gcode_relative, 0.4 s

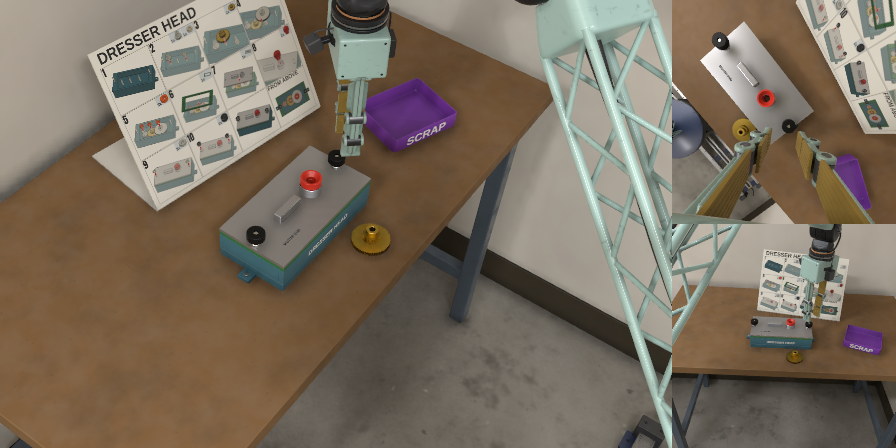R 821 -430 155, -1 0 -100, 70 -71 -1, 48. Camera 202 599 1249, 35 -57 -74, -81 -58 7

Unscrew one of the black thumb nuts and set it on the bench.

G91 G1 X8.1 Y3.1 Z-18.0 A-0.3 B0.1 C-19.6 S47.9
